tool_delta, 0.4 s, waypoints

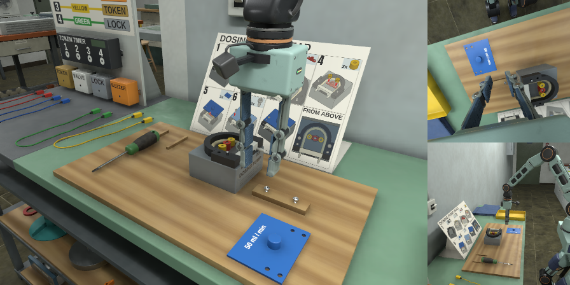R 77 256 445, 0 100 1, -82 0 57, 37. Base. Camera 1191, 0 45 89, 100 0 0

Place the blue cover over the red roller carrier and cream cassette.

R553439559501500499500 B500500500
